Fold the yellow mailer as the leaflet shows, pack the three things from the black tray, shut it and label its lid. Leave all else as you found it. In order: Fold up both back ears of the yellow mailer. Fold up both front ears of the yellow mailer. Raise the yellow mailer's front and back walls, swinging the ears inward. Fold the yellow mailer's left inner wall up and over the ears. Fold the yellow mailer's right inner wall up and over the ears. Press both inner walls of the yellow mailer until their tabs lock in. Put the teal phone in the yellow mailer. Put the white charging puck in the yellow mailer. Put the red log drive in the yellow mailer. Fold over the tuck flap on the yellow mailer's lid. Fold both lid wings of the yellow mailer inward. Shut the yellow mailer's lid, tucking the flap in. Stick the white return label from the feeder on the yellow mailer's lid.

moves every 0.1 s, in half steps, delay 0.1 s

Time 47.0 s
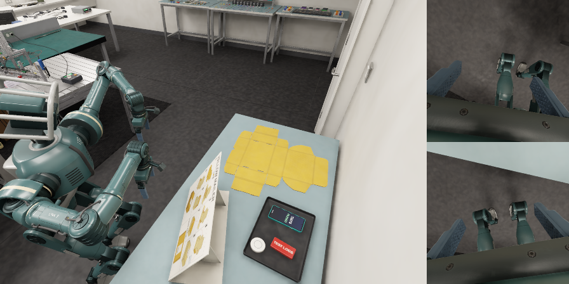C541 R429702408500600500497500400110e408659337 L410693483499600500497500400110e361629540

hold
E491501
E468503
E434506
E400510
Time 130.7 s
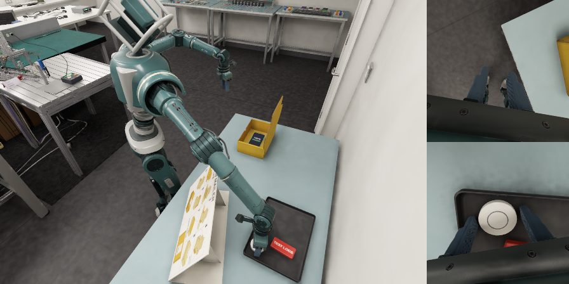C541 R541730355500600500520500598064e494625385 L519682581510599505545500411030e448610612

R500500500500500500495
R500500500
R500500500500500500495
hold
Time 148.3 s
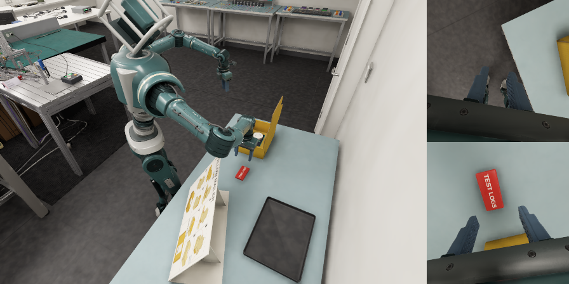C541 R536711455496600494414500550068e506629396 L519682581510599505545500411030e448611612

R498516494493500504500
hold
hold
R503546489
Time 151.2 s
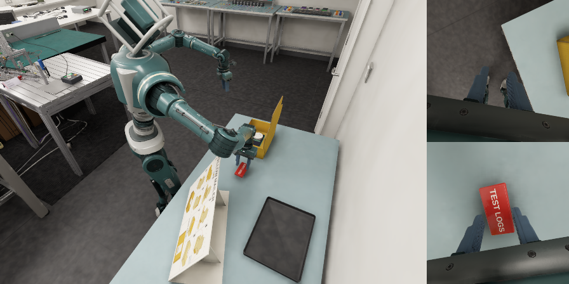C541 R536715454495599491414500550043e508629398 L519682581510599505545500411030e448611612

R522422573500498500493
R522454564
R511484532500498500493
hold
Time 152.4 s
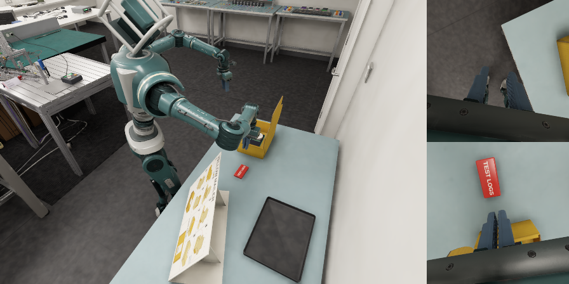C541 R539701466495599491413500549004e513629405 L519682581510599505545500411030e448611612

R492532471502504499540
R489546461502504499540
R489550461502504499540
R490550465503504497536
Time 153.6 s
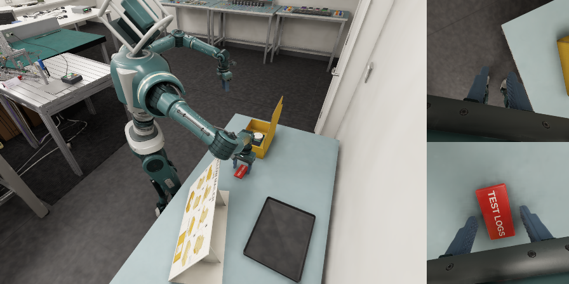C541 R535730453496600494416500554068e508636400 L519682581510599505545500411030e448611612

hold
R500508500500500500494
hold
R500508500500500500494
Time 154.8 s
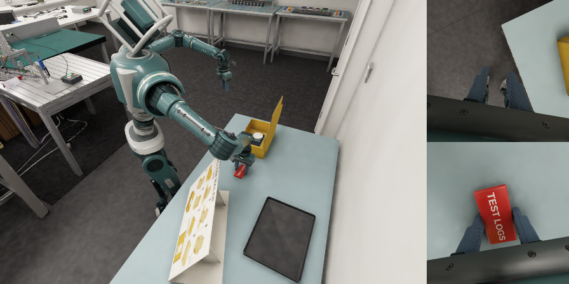C541 R535732453497600494416500554045e508637401 L519682581510599505545500411030e448611612

hold
hold
R499508498499500502494
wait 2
R499480502
R498448507
R502416516
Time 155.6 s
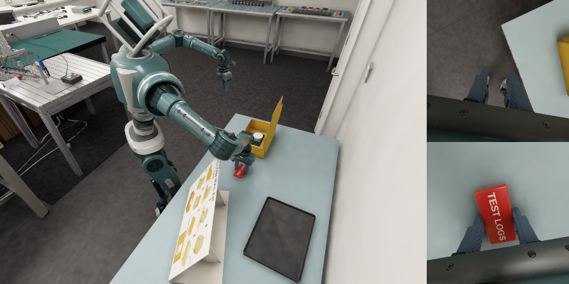C541 R535727454496600494416500554044e507635400 L519682581509599505545500411030e448611612

R505404524
R509402533500500500500e508470500
R516410543e518476514
R525430560500498500500e531490535
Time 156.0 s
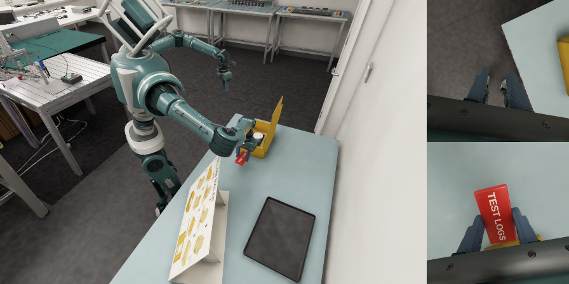C541 R537707460496600494416500554044e509630399 L519682581510599505545500411030e448611612

R534452578500494500500e544504560
R541476588500494500500
R544494591500494500500
R547502593500492500500
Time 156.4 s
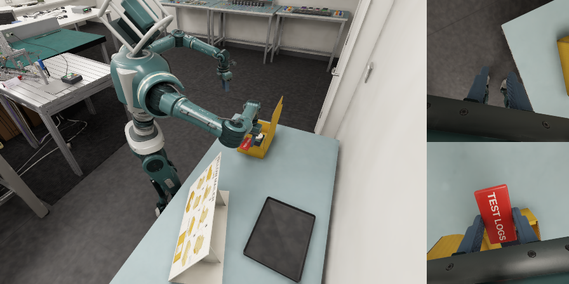C541 R545701478496600494414500550044e518632414 L519682581510599505545500411030e448611612

R547506593499492498500
R546512591499492498500
R543526586501494498500
R532554564502496499500
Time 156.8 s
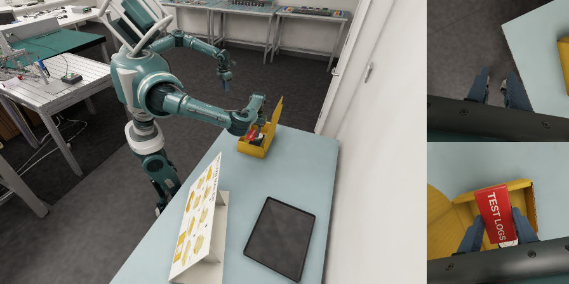C541 R554703495496600493411500546044e524634430 L519682581510599505545500411030e448611612

R520580540
R509590518
R504588507
R502572499
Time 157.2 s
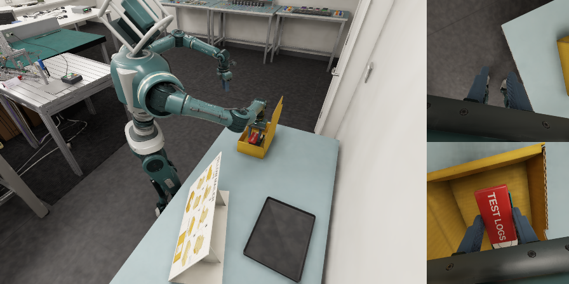C541 R557721503496600494411499545044e523643445 L519682581510599505545500411030e448611612

R500552500
R500528500
hold
hold
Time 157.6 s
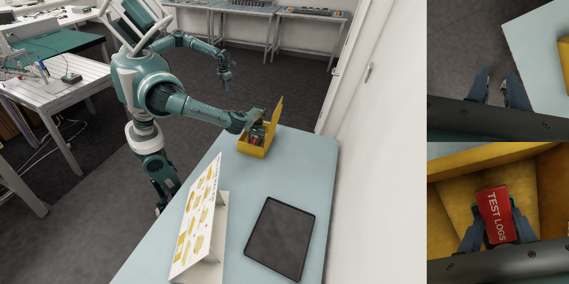C541 R557728503496600494411500545044e522647447 L519682581510599505545500411030e448611612

hold
R500500500500500500490 L503488503485466498508
R500502500500500500515 L507474509468432498500
R500502500 L508468512462416498500
R500492500 L507468510462416498500
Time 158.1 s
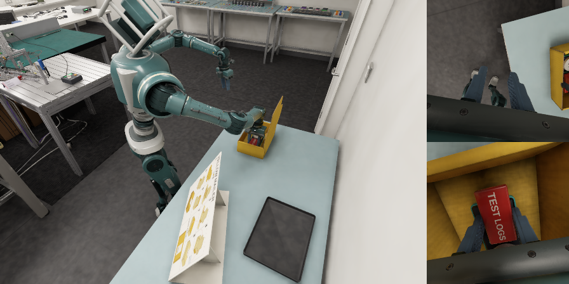C541 R558728503497600494411500545050e522647447 L520678582511599494570488430038e445612614

R500446500 L508468508462416498500
R502394499500500500479 L508468508460418499500
R505368503 L507466510458420507500e473498516
R507366510 L510462512455424517500
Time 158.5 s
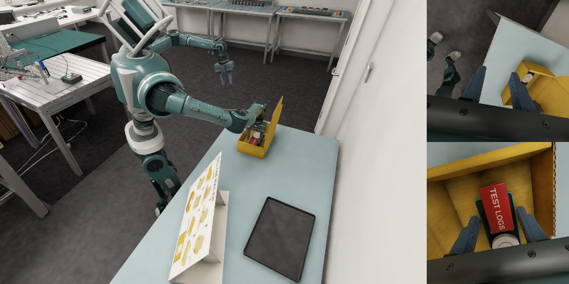C541 R558714503497600494411500545053e525639443 L522672584520595476596476488038e438613619

R516370520 L511460511452426520500
R525372528500498500500 L510462512452426522500
R526372534508482500500 L510462512452424522500
R527374536519464501500 L510462512452426522500
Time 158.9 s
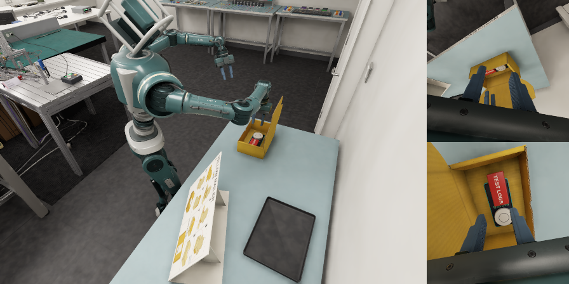C541 R562686508497600495410500543038e527627445 L524663587526587457589496546038e434613621

R529374536530448502500 L509464510450432530500
R529374536538438502500 L510464512446438538500
R530374533540434501500 L511466509443440541500
R528376534539432499500e501476510 L509466510445442540500e498500501
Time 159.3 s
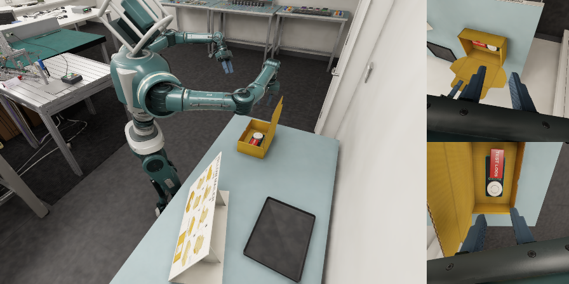C541 R568659515494598516400493505038e528617447 L526656589532574441553537576038e433615621

R526382534537436498500e498450546 L507466510449446539500e495498505
R526392532534440501500 L507468510452450536500
R519420524525456499500 L509470510449454541500
R507468510 L510466512443458549500
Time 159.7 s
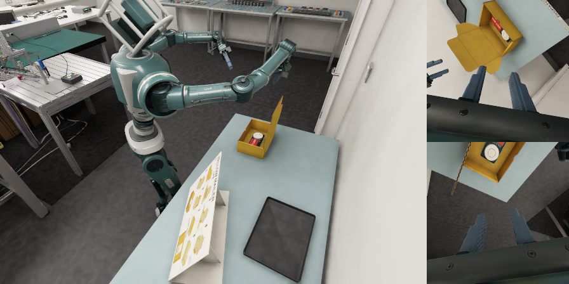C541 R573635522482591536409498460038e527607459 L528649591538560430508574567038e432615622

R504496501502496499500 L511462509439462556500
R501502498 L511460509439464558500
L509462510439464556500
L508462512439464556500
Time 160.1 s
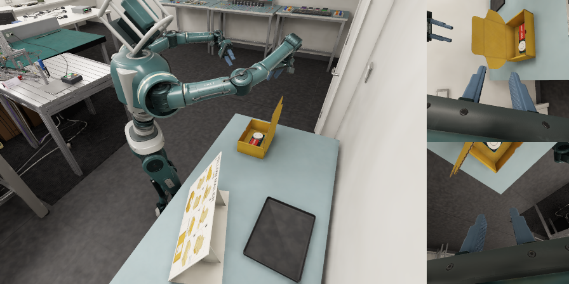C541 R573633522480591537411499455038e527606460 L530642593539545419465588532038e435616620

L508464512440470560500e506500498
L509466510439480563500e522496490
L510468507437486565500e533504483
L509470510437488565500
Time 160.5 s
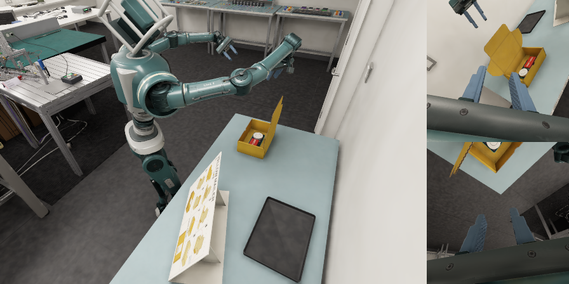C541 R573633522480591537410499456038e527606459 L532633596542523412424562480038e439616618

L507468510437490565500
R500500500 L507468510437490565500
L506478507453492548500
L503490503477496523500
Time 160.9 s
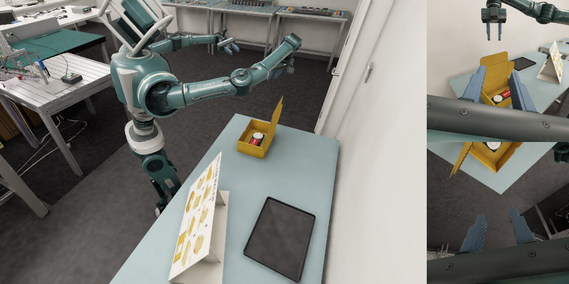C541 R573633522480591537410499456038e527606459 L534627598543502410410506457038e441619617

hold
hold
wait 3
L499498498
hold
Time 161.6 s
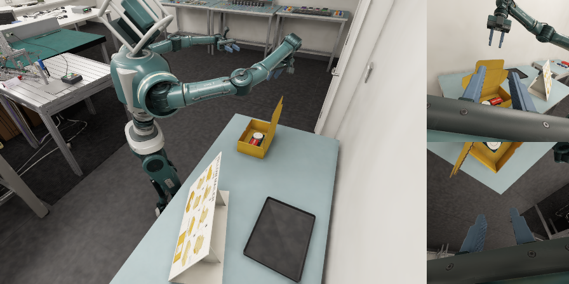C541 R573633522480591537410499456038e527606459 L534626598544500410410499456038e441619617

hold
hold
hold
B501502496
B502506490
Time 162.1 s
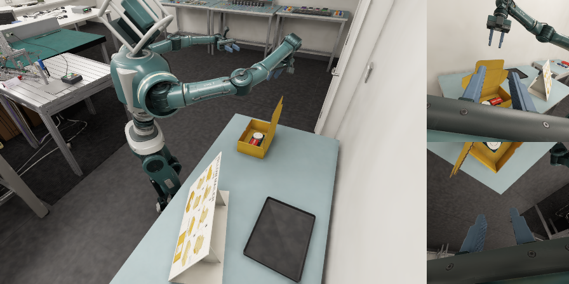C541 R573633522481591537410499456038e527606459 L534626598544500410410499456038e441619617

B504510483
B506514476
B507518469
B509522463
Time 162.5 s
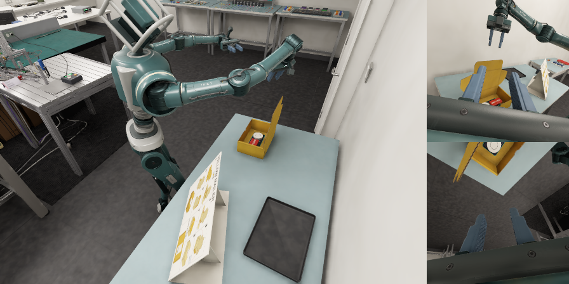C541 R575633517483591539408499462038e524606458 L540626595538500407407499462038e449619621

B510525458
B512528453
B513530448
B514533444
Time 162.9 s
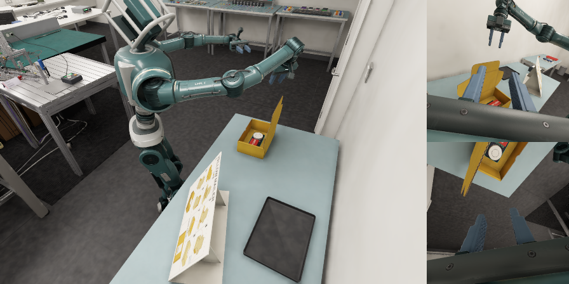C541 R576633509488591540404499473038e519606456 L550626591527500404404499473038e460619626

B515535440
B516536437
B517537435
B517538434
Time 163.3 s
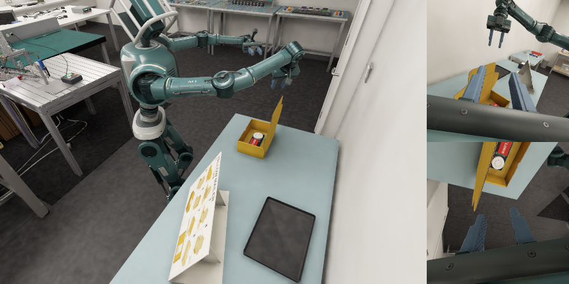C541 R575633495496591542400499493038e508606454 L567626580507500400400499493038e488619633

B517539433
B517539434
B517538434
B516537435
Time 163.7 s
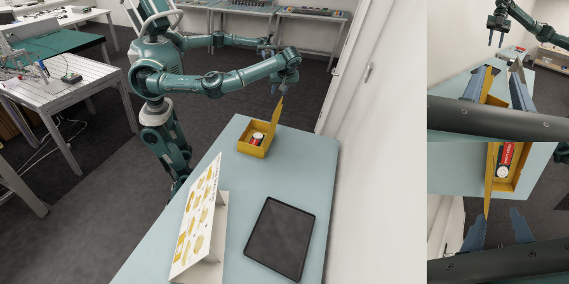C541 R572633481504591542401499512038e498606454 L580626566487500401401499513038e514619633

B515536438
B515534442
B514532445
B513530449
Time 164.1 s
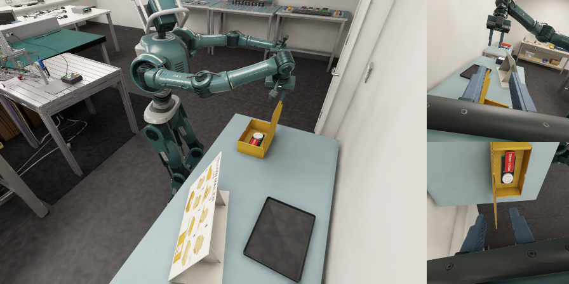C541 R567633470512591540404499530038e490606456 L590626552470500405405499530038e536619630

B511527454
B510523459
B508520465
B507517471
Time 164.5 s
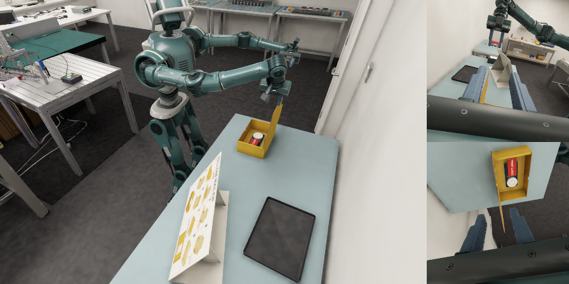C541 R562633462517591539409499541038e484606458 L595626540459500409409499541038e551619625

B505514478
B504509484
L500500500 B502505491
hold
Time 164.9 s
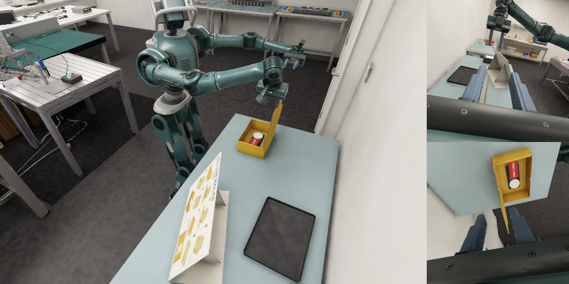C541 R560633459518591538411499546038e482606459 L597626536454500411411499546038e557619622

hold
hold
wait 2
E507498
E530491
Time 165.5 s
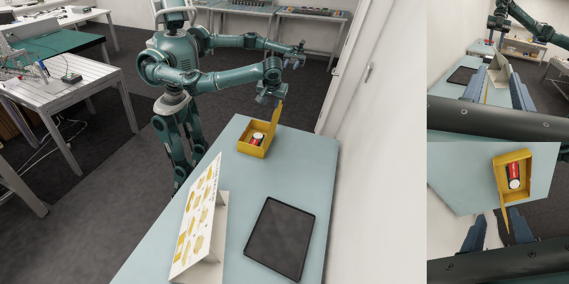C541 R560633459518591538411499546038e482606459 L597626536454500411411499546038e557619622

E561480
E589470
E601466
E591470
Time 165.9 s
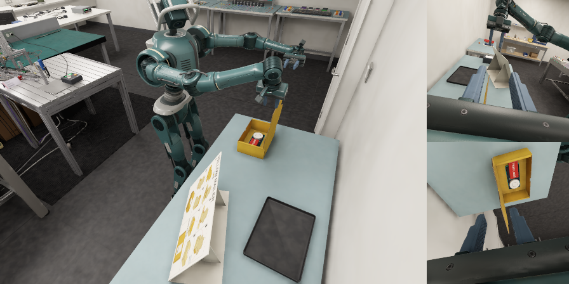C541 R560633459518591538411499546038e482606459 L597626536454500411411499546038e557619622

E562480
hold
hold
hold
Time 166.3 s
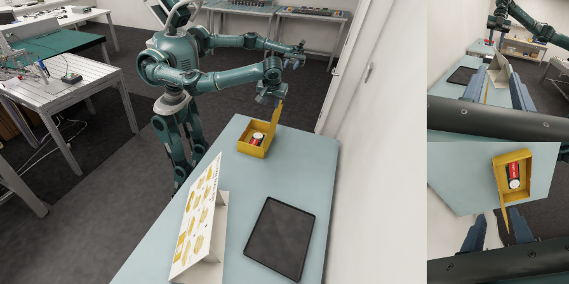C541 R560633459518591538411499546038e482606459 L597626536454500411411499546038e557619622

hold
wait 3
R500506500 L500506500
R500516500e500516500 L500516500e500516500
R500530500e500530500 L500530500e500530500
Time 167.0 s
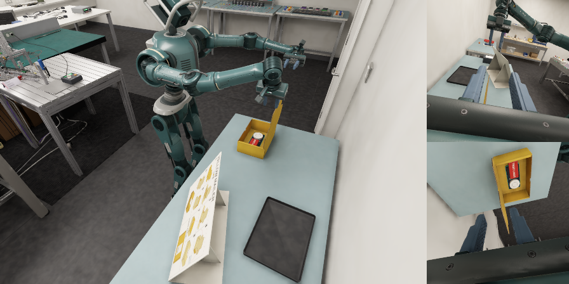C541 R560634459518591538411499546038e481608459 L597627536454500411411499546038e557620622

R500542500e500540500 L500542500e500540500
R500550500e499548498 L500550500e500546500
R500554500e497552497 L500554500e499552498
R500544500e499542498 L500544500e499544498
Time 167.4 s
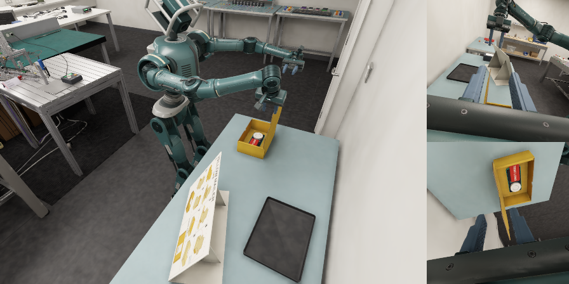C541 R560644459518591538411499546038e481618459 L597636536454500411411499546038e557630622

R500538500e500538500 L500538500e500538500
R499538498e500540500 L500538500e500538500
R500540500e501540502 L500540500e500540500
R500540500e501540502 L500540500e500540500
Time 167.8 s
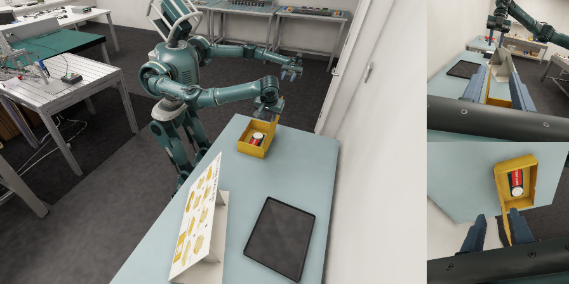C541 R560652459518591538411499546038e481626459 L597645536454500411411499546038e557638622

R500544500e500544500 L500544500e500544500
R500546500e500546500 L500546500e500546500
R500546500e500546500 L500546500e500546500
R500544500e500544500 L500544500e500546500
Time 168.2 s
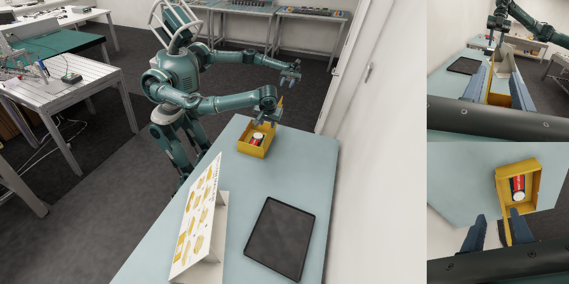C541 R560662459518591538411499546038e481635459 L597654536454500411411499546038e557648622

R500544500e500544500 L500544500e500546500
R500542500e500542500 L500542500e500542500
R500540500e500542500 L500540500e500540500
R500534500e501536502 L500534500e500536500
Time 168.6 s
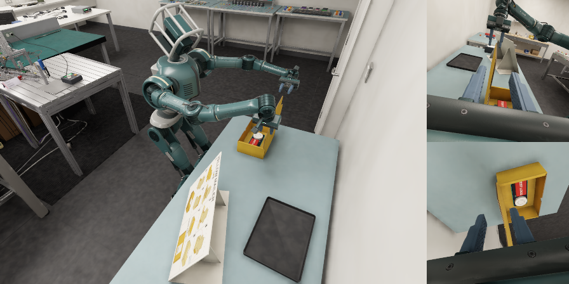C541 R560671459518591538411499546038e481644459 L597663536454500411411499546038e557657622

R500524500e504528505 L500524500e500530500
L500512500
L500502500
hold
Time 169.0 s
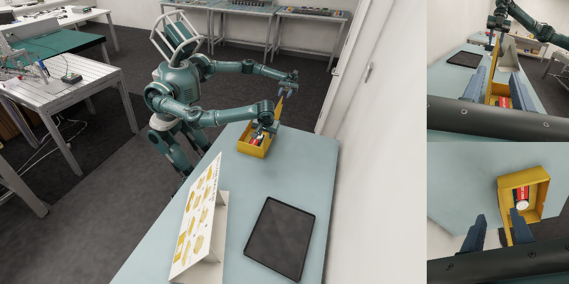C541 R560675459518591538411499546038e482648459 L597668536454500411411499546038e557661622

hold
hold
R507536518 L487500472
R515568537 L476498445
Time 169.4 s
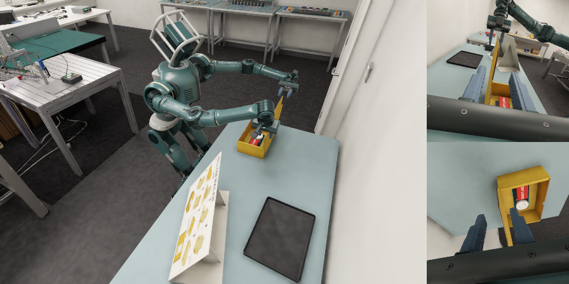C541 R560675459518591538411499546038e482648459 L597668536454500411411499546038e557661622

R516576539501500502500 L471498436499498498500
R512560531501500502462 L477498449499498498462
R508534519 L487500474
R503514507
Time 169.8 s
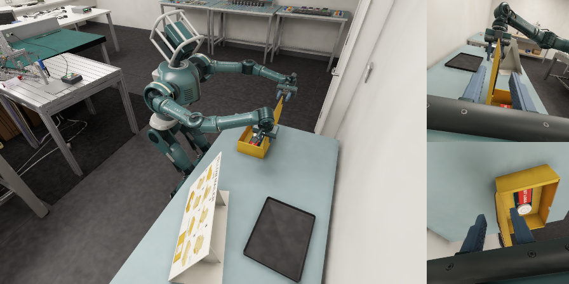C541 R563688466518591538411498546035e481656458 L592667525455500411411500545034e558661620

hold
L500500500
hold
L500500500498500494500
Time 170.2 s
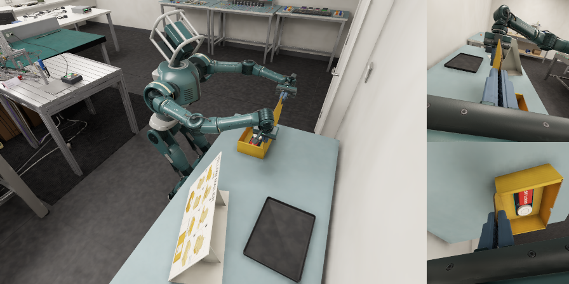C541 R563690467518591538411498546003e482657458 L591667523455500411411500545002e558661619

L491502505486500470500
L482504510472498443500
L476510512465498428500
L476514512464500424500
